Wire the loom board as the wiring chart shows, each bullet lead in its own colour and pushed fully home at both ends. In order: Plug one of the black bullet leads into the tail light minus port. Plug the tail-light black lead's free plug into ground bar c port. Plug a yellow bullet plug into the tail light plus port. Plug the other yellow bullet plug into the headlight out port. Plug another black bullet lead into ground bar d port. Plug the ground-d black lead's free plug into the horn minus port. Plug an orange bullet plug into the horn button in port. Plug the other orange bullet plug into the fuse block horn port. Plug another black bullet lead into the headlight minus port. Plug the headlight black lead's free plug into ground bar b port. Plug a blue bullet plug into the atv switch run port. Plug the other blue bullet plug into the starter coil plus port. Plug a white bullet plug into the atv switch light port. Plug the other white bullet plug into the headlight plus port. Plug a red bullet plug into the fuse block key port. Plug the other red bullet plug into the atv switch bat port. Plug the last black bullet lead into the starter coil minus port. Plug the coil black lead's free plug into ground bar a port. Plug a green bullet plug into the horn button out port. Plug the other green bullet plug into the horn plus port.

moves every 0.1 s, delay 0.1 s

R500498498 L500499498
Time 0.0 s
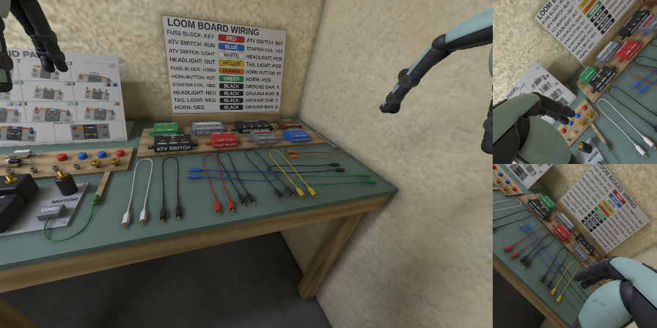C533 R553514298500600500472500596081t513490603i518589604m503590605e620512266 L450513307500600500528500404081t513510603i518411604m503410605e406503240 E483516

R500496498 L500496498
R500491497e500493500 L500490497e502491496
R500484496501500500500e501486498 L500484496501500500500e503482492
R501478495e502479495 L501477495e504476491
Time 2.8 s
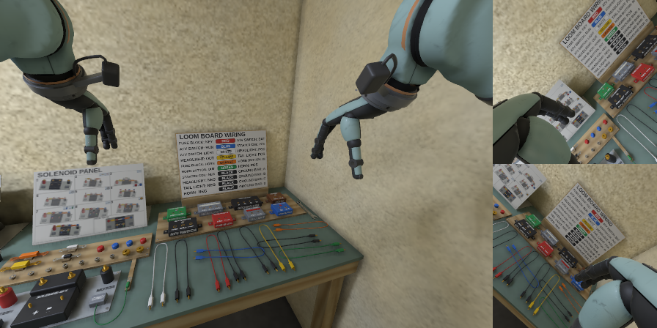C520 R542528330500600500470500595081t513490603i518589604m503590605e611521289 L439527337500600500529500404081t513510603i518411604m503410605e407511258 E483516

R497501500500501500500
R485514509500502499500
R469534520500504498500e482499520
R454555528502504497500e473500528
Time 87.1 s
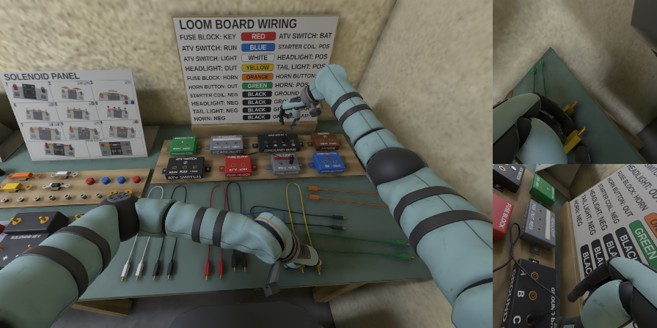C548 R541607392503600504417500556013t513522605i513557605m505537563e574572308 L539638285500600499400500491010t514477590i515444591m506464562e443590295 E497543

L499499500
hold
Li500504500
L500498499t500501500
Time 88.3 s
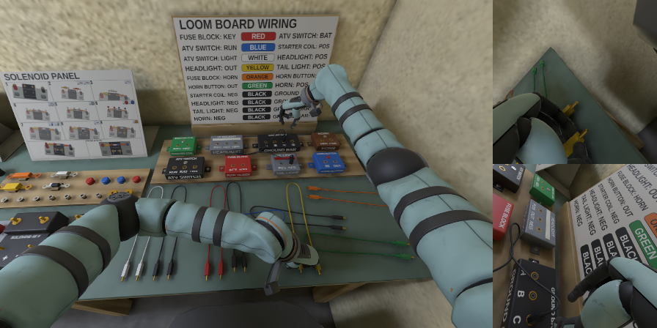C548 R541607392503600504417500556013t513522605i513557605m505537563e574572308 L539638285499600499400499491002t515472589i516452590m506464557e443590295 E497543

L499494499t500492497i501507498
L499491499
L499489499i501507497m500500498
L500492499
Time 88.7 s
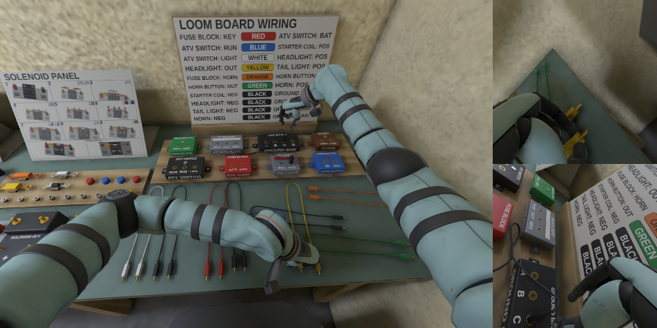C548 R541607392503600504417500556013t513522605i513557605m505537563e574572308 L539635286499600500400499491001t514472590i515452591m506464555e443589295 E497543

hold
hold
Lt502491496m500499499
L499497499501501500500t502489495i502509495
L498487502506504500500t503484491i503514491m500499500
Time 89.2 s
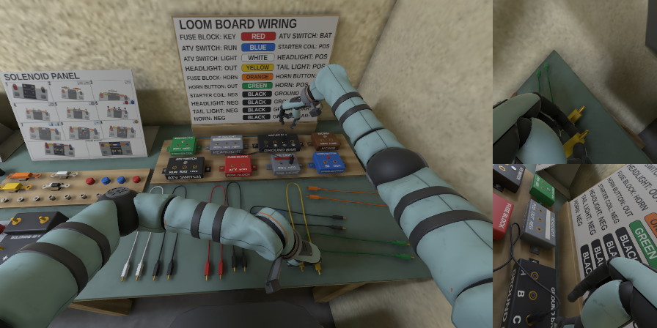C548 R541607392503600504417500556013t513522605i512557605m505537563e574572308 L539634286499600499400499491001t514472590i515452591m506463553e443588296 E497543

R499497497499500501500 L498478507510508500500t503481489i504517489
R500490493497497505500 L497475513512510501500i503517488
R501483487494494510500 L496476519514511501500
R502481477493493513500 L495477525515512501500
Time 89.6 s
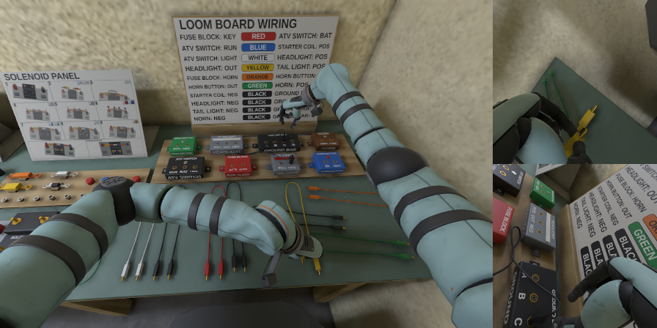C548 R541605391499600502416498554013t513522605i512557605m505537563e575571308 L538626290500599512400499502000t515470589i515452591m506462553e444581299 E497543

R502481468493492514500 L494477529515512501500m500500499
R502483460492492514500 L493479532515511501500
R501485454492492513500 L493481534514511501500
R501488451492492513500 L492483535514511501500
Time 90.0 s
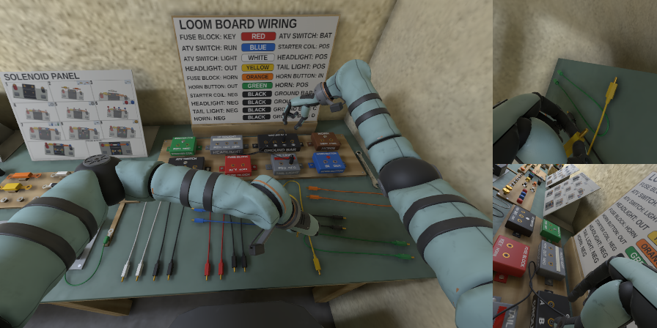C548 R541598378480597491412486545013t513522605i512557605m505537563e583577305 L536617303502594534402496519000t515470589i516452591m506462553e440571303 E497543

R501490451492493513500 L492484535515512501500
R499492451492493513500 L493486533515512501500
R498494450492492513500 L493488531515511501500
R497497453491491513500 L493491527515511501500
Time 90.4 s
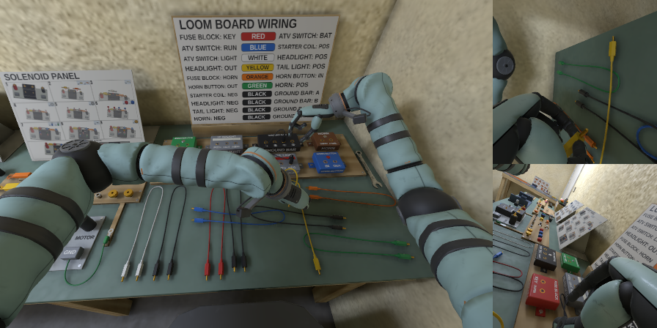C548 R541593357464591478411474538013t513522605i512557605m505537563e594588295 L533610319509584553407488535000t515470589i516452591m506462552e436564304 E497543

R496500457491492513500 L494494522515512501500
R493505463493493512500 L495498515515512501500
R491509470495495509500 L496500508514510501500
R493506482496497505500 L498499503509506500500
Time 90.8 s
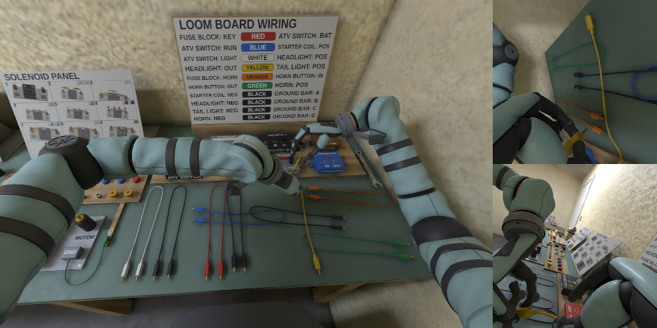C548 R539594339451580464414461532013t513522605i512557605m505537563e599597285 L531608330518571568415477547000t515470589i516452591m506462552e433562304 E497543

R497501493
R499499498 L499499499
L499499499500500500500
hold
